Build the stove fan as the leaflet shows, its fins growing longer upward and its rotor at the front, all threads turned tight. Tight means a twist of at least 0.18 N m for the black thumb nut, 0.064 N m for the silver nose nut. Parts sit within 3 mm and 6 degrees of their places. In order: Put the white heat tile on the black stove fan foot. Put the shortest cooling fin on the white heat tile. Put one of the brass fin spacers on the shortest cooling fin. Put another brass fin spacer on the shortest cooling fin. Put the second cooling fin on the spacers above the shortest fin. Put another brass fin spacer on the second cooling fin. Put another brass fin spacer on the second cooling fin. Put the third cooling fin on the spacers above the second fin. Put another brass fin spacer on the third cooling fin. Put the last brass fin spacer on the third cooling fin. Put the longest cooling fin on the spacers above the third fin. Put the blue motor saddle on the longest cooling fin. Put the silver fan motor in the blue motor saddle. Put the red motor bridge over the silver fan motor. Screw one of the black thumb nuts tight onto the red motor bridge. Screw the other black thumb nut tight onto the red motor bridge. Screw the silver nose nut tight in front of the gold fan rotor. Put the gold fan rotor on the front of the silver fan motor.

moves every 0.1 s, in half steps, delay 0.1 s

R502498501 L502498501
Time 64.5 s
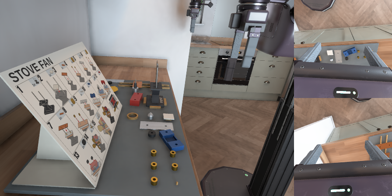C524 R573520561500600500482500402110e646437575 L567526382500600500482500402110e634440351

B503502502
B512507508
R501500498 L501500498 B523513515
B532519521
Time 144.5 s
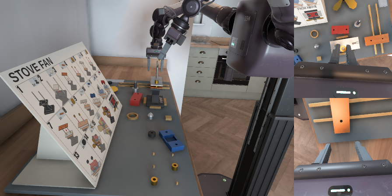C524 R517574517500600500400500503062e572478560 L517540448456589512528501596015e553459368

L506502527
hold
hold
hold
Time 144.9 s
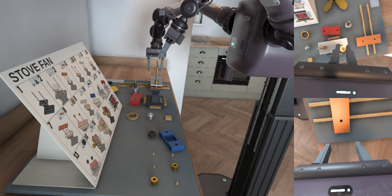C524 R517574518500600500400500503062e572478560 L518540456456589513528500596015e551459376

hold
hold
L501500496
hold
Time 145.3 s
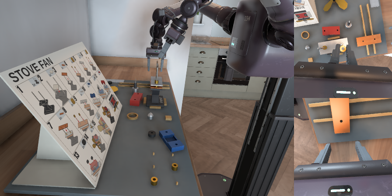C524 R517574518500600500400500503062e572478560 L518540456456589513528500596015e551459376

hold
L504498495
hold
hold
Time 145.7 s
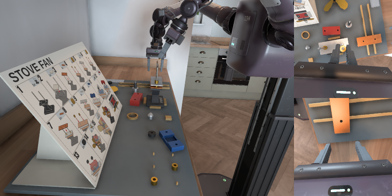C524 R517574517500600500400500503062e572478560 L518541455456589513528500596015e551459376

L491502502
L480504504
L487506502
L496508499
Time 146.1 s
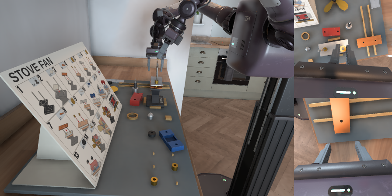C524 R517574517500600500400500503062e572478560 L515541456456589513528500596015e550460376

L503510497
L505512497
hold
hold
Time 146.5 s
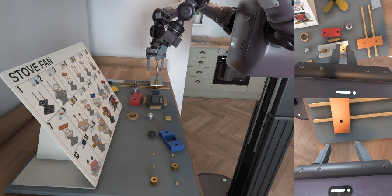C524 R517574517500600500400500503062e572478560 L515544456456589513528500596015e549461377

hold
L501502498
L501508498
L503514497
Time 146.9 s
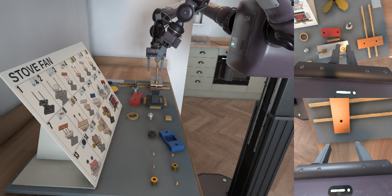C524 R517574517500600500400500503062e572478560 L514545456456589513528500596015e549461377

L503520497
L502528499
L502538499e491512510
L503544497e489516509
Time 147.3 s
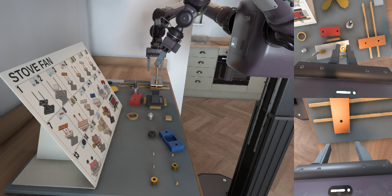C524 R517574517500600500400500503062e572478560 L514550456456589513528500596014e547463378

L503546497
L502544499
L501538498
L501524496
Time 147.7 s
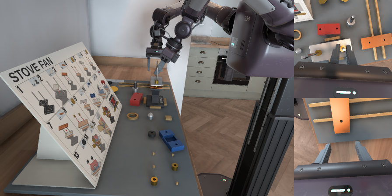C524 R517574517500600500400500503062e572478560 L515559456457589513528500596014e545468380

L503510497500500500512
hold
L502500499
hold
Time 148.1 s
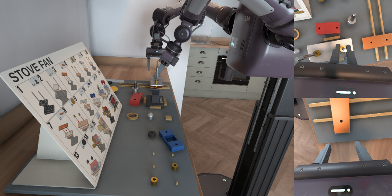C524 R517574517500600500400500503062e572478560 L514563456456589513528500596014e543469381

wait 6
L503498497
hold
hold
hold
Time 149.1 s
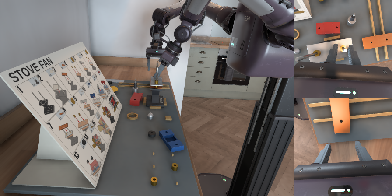C524 R517574517500600500400500503062e572478560 L515563456457589513528500596026e543469381

R502504480 L510492495
R503512457 L517484491
R502522432 L526476483
R503528415e447516461 L534472471
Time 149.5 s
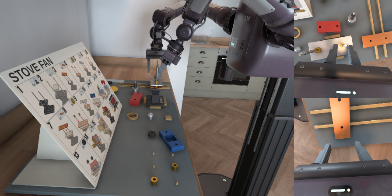C524 R517576511500600500400500503062e569478558 L517561455457589513528500596026e544469380

R502524425e452524465 L533480441
R503518449e466518473 L527492410500500500504
R502508473e484506485 L523500390
L519504382
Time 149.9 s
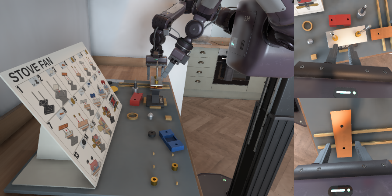C524 R516581497500600500400500503062e559481550 L523558440456589513528500596026e549466367

L515508381e567528376
L511512380e581540376
L505514378e597558379
L502516377
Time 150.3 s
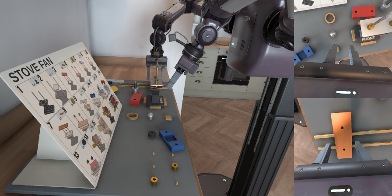C524 R516581497500600500400500503062e559481550 L525560413456589513529500596030e563472339

L497518380
L494520381
L490522382
L485526383
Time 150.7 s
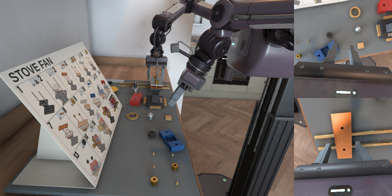C524 R516581497500600500400500503062e559481550 L523564387456589513529500596030e590492317

L483528384
L478530385
L474530386
L471532389
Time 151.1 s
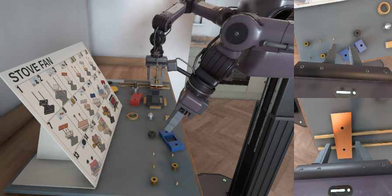C524 R516581497500600500400500503062e559481550 L518571361457589513528499596030e611507314

L470534393
L468532398
L476524422
L484516449
